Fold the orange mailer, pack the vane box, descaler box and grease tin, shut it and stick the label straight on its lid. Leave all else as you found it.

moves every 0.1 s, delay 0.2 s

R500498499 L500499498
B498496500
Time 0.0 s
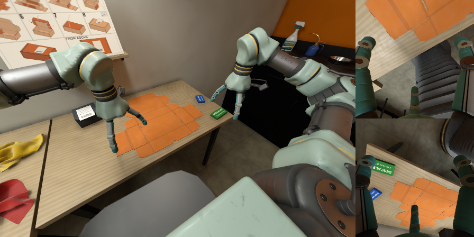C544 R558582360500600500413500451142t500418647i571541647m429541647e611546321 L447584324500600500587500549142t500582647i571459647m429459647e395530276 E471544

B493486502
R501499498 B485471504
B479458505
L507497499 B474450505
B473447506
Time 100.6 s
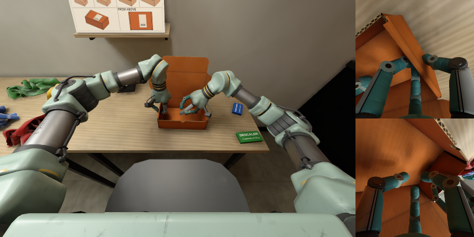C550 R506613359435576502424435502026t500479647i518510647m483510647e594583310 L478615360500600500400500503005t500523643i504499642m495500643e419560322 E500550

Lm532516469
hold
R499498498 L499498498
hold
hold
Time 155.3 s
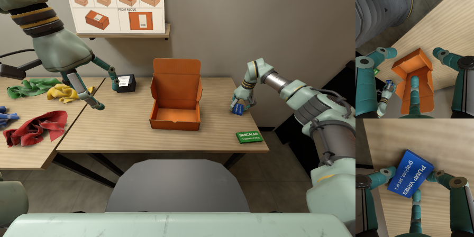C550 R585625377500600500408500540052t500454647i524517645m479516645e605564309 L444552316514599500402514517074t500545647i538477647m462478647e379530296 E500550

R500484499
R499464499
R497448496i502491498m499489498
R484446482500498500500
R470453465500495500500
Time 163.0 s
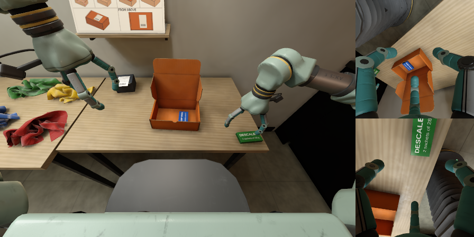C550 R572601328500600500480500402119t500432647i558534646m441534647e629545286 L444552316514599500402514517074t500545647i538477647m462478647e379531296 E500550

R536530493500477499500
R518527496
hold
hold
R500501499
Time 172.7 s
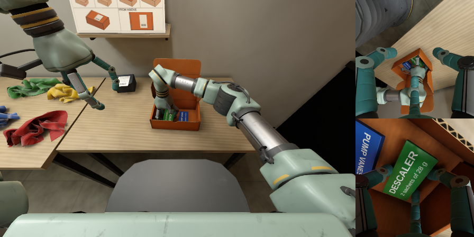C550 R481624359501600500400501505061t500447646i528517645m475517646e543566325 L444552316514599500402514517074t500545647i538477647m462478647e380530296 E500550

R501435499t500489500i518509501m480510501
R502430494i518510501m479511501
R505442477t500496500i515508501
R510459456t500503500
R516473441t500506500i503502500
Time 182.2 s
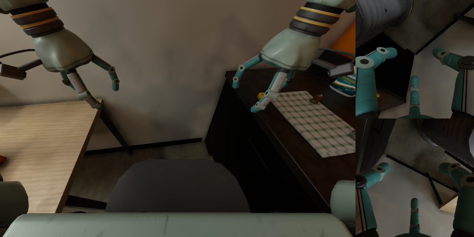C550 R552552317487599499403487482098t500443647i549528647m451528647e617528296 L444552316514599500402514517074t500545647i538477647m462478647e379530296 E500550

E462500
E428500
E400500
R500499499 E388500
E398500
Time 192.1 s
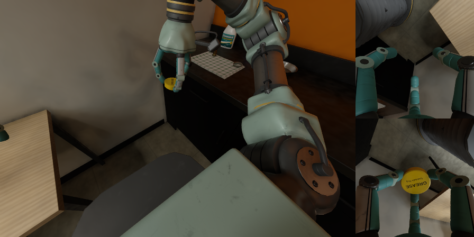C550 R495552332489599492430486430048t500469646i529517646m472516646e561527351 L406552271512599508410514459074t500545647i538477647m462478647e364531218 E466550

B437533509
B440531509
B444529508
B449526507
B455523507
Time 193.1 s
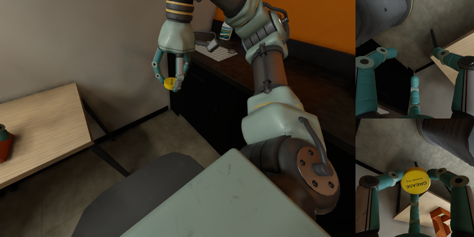C550 R495552332489599492430487430048t500469646i529517646m472516646e561527353 L406553271512599509410514459074t500545647i538477647m462478647e364531219 E466550

B498503500
B503506500
B506513500
B509521501
B512528501
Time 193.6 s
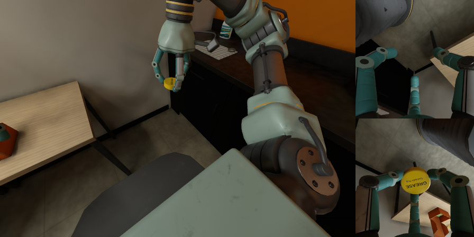C550 R495552332488599492430486430048t500469646i529517646m472516646e560527351 L405552271511599508410514459074t500545647i538477647m462478647e363531217 E466550

B514534501
B517540501
B519546501
B521551501
B523555502
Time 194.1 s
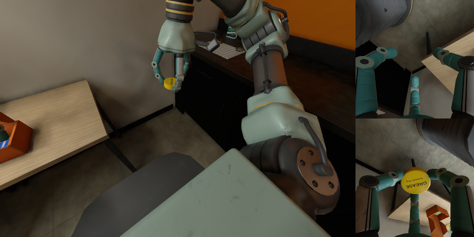C550 R495552332488599492430486430048t500469646i529517646m472516646e560527351 L406552271511599508410514459074t500545647i538477647m462478647e363531218 E466550

B525560502
B526564502
B528567502
B529569502
B529571502
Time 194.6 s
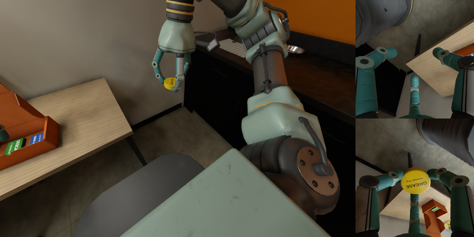C550 R495552332489599492430486430048t500469646i529517646m472516646e561527351 L406552271512599508410514459074t500545647i538477647m462478647e363531218 E466550

B529572502
B530572502
B530571502
B529570502
Rt500512496i487491495 B528568502
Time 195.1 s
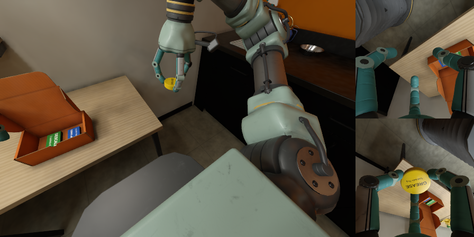C550 R495552332489599492430486430048t500469646i529517646m472516646e561527352 L406552271512599508410514459074t500545647i538477647m462478647e364531218 E466550

B527565502
B526562502
B524559502
B522554501
B520549501
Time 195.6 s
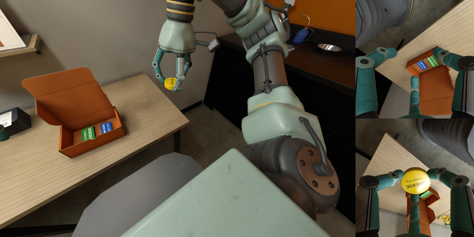C550 R495552332489599492430486430048t500469646i529517646m472516646e562527351 L406553271512599508410514459074t500545647i538477647m462478647e364531218 E466550

B518543501
B516538501
B513531501
B510525501
B507517501
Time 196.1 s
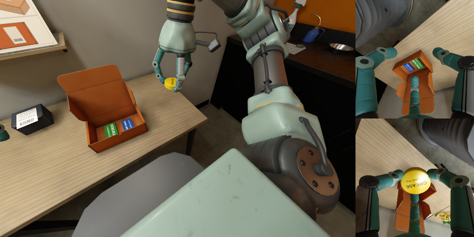C550 R495552332489599492430487430048t500469646i529517646m472516646e562527351 L406553271512599508410514459074t500545647i538477647m462478647e365531218 E466550

B505511500
hold
hold
hold
hold
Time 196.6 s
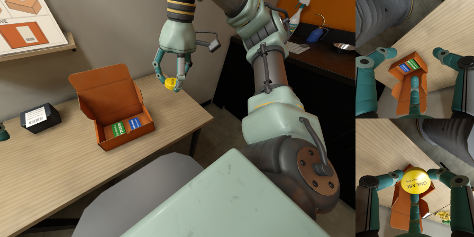C550 R495552332489599492430486430048t500469646i529517646m472516646e562527351 L406553271512599508410514459074t500545647i538477647m462478647e364530218 E466550

hold
hold
E505500
E524500
E555500
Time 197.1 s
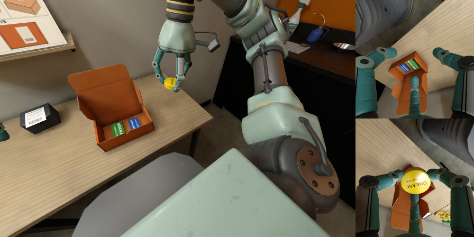C550 R495552332489599492430486430048t500469646i529517646m472516646e562527351 L406553271512599508410514459074t500545647i538477647m462478647e364531218 E466550

E588500
E608500
E609500
E589500
E556500
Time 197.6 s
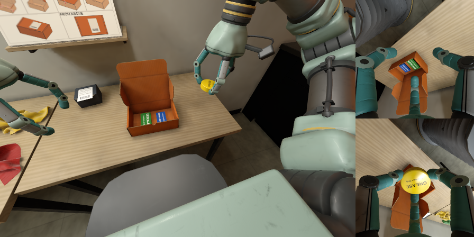C550 R535552325486599497408486463048t500469646i529517646m472516646e603527317 L429552304514599503401514497074t500545647i538477647m462478647e369531272 E489550

hold
hold
hold
hold
hold
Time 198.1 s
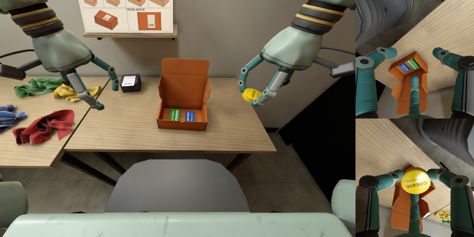C550 R552552316486599500403486482048t500469646i529517646m472516646e618527295 L444552316514599500402514517074t500545647i538477647m462478647e380531296 E500550

hold
R491519501500503498500
R481539504500507496500
R473557507499509495500
R469564508499511494500
R469565508499511494500
R469566507500511494500
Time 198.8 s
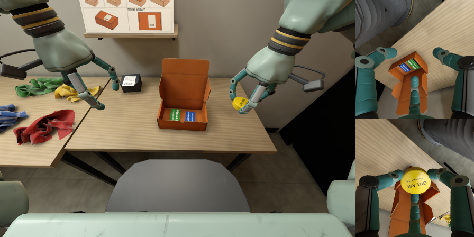C550 R546566319491600500401491490048t500469646i529517646m472516646e614534302 L444552316514599500402514517074t500545647i538477647m462478647e380531296 E500550

R469566507500511494500
R468564509500511495500
R465552519500509496500
R461537532
R457523543500503499500
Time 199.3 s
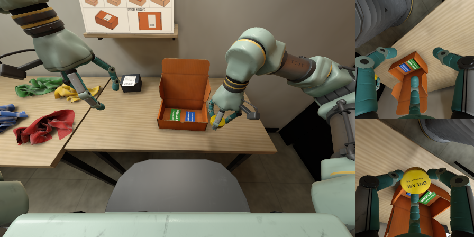C550 R534591322499600500400499505048t500469646i529517646m472516646e602548313 L444552316514599500402514517074t500545647i538477647m462478647e380531296 E500550

R456516551
R462513554
R470512557501500500500
R481511558
R489511556
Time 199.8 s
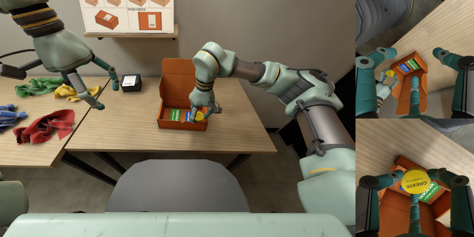C550 R519599341500600499400500507048t500469646i529517646m472516646e585551321 L444553316514599500402514517074t500545647i538477647m462478647e380530296 E500550

R495508542
R499504524
hold
hold
hold
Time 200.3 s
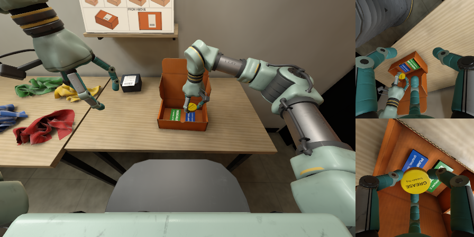C550 R515602356500600499400500507048t500469646i529517646m472516646e577551323 L444553316514599500402514517074t500545647i538477647m462478647e380530296 E500550

hold
R502510501
R502521503
R502533503500501500500
R502537502
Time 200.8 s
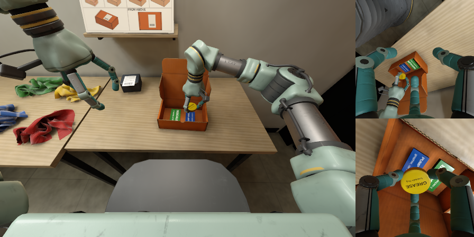C550 R516604357500600500400500507048t500469646i529517646m472516646e577552324 L444553316514599500402514517074t500545647i538477647m462478647e380531296 E500550

R501536500
R501531499
R501525499
R501519499
R501512499
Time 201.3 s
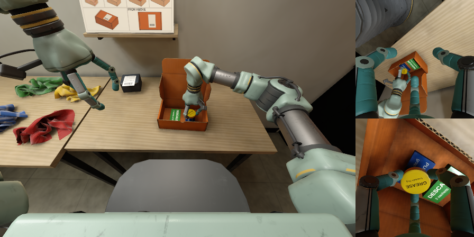C550 R516618358500600500400500508048t500469646i529517646m472516646e577561323 L444553316514599500402514517074t500545647i538477647m462478647e380531296 E500550

hold
hold
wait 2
Rt500506498i493496498m506496498 Lt500491500i493505500m507504500
R501498499t500501500i499500500m501500500 Lt500488500i490506500m511506500
Rt500498500i501501500m499501500 Lt500488500i489506500m511506500
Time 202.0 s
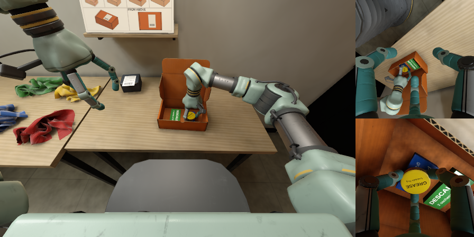C550 R516621358500600500400500508048t500469646i529517646m472516646e577563323 L444552316514599500402514517073t500545647i538478647m462478647e380531296 E500550

R500494499t500497500i502501500m498501500 Lt500488500i489506500m511506500
R499479499t500496500i503501500m497502500 Lt500491497i489506496m511506496
R497461499t500492500i507504500m493504500 L504499501501502500500t500497500i497502500m503502500
R495446499t500484500i513508500m487508500 L516499512504511502500t500493498i491505497m509505497
R495442495t500478500i519511500m481511500 L532499526507522504500t500484494i481511491m519512491
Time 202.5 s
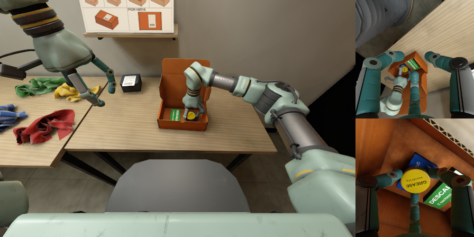C550 R516618358500600500400500508056t500465647i532518647m469518647e577560323 L444553316514599500402514517037t500527645i523487645m478487645e380530296 E500550

R500452478t500474500i523513500m477513500 L545499538510530505500t500498499i497502499m503502499
R507465457t500478500i519511500m480512500 L552499544511535506500t500506502i507496503m493496503
R514477442 L553499545512536506500
R521482438500501501500 L553499545512537506500
R536486450500502504500e548507481 L553499544513537506500t500501501
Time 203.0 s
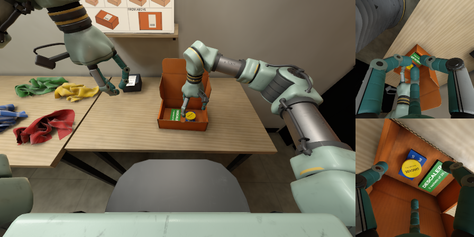C550 R515601351500600500400500508118t500433647i559534647m442533647e581550322 L457553328510599506412506547028t500524645i518489645m482490645e394525306 E500550

R553488466500503507500e563512471 L554499544512536506500
R567491480499504509500 L556497542510535506500
R574491487499505510500 L559494539509534508500
R574492490500506510500 L560492536507534508500
R571492496500507510500 L560490534507533509500
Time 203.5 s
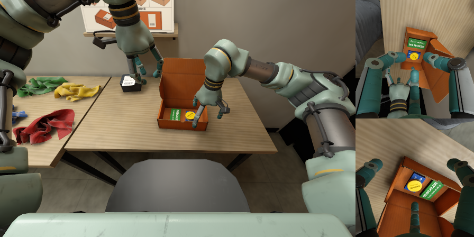C550 R531595336493600501401493511125t500429647i561535647m439535647e603553312 L477552346507599516444491582037t500526647i523487646m477487646e414518314 E500550

R562496514499509510500 L560490534506533509500
R552499535498512509500 L559490534506532509500
R544502551497514508500 L555492536506530509500
R539504560497516507500 L548494538506527507500
R533504562497516507500 L534497541505519505500
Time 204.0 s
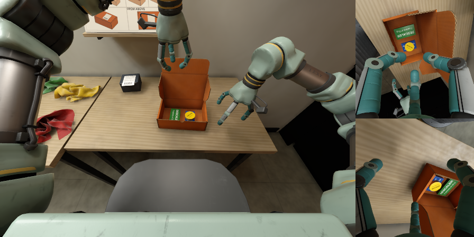C550 R555593340479598501405480522125t500429647i561535647m439535647e620555297 L500549360503598520486480597037t500526647i523487646m477487646e440510317 E500550

R526504563497516507500 L520500542504511502500
R517502564497516507500 L508500532
R507501565497515506500 L501500519502501500500
R494499563498512505500 L499499507502500500500
R482502560499509503500
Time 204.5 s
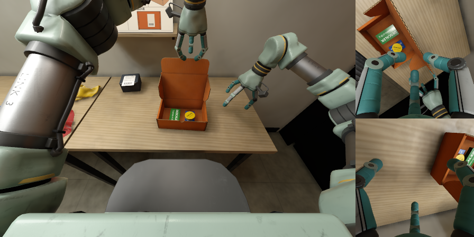C550 R566595364470595501414472543125t500429647i561535647m439535647e613555303 L511548375502597524507476597037t500526647i523487646m477487646e458511316 E500550

R470522555500506502500
R461544549
R454555535
R449552520
R445538509
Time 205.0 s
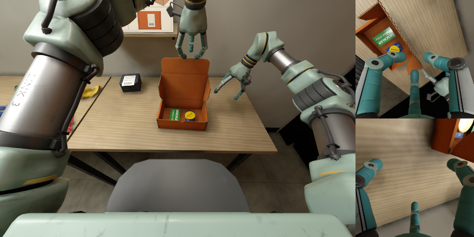C550 R559603387465594502420469552125t500429647i561535647m439535647e592557318 L511548376502597526507474596037t500526647i523487646m477487646e459511316 E500550

R446525503
R459513501
hold
hold
hold
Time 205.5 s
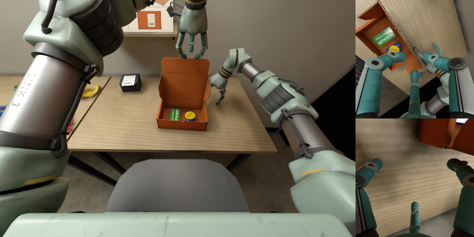C550 R541616391466594502420470552125t500429647i561535647m439535647e581563321 L511548376502597526507474596037t500526647i523487646m477487646e459511316 E500550

hold
hold
hold
hold
R498498497
L498499498
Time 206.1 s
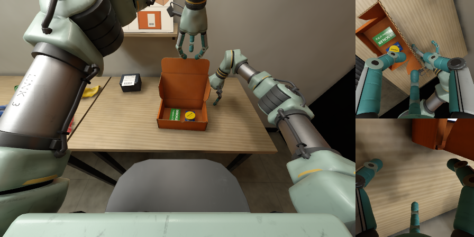C550 R540616391466594503420469552125t500429647i561535647m439535647e580564321 L511548376502597526507474596037t500526647i523487646m477487646e459511316 E500550

R498498497
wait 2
L498505498t500496500i497502500m503502500
L498511497t500495500i496502500m504502500
L498516497t500495500i496502500m504502500
L498518497t500495500i496502500m504503500
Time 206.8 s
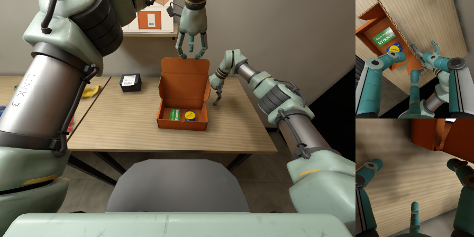C550 R539616391466594503420469552125t500429647i561535647m439535647e580564321 L511549376502597526507474596034t500524647i522487646m478487647e458512316 E500550

L499518497t500495500i496502500m504503500
L499517496t500495500i496503500m504503500
L499512497t500495500i496503500m504502500
Lt500495500i496503500m504502500
L499502499t500495500i496502500m505502500
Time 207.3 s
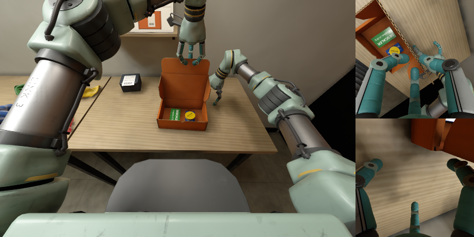C550 R539616391466594503420469552125t500429647i561535647m439535647e580564321 L511556375502597526507474596020t500517647i516491646m484491647e455515318 E500550

Lt500495500i496502500m505502500
R498499495 Lt500495500i496502500m505503500
R496500492 L499499499t500497500i496503500m505503500
R495501489 Lt500500499i495503500m505503500
R494501489 Lm506504499
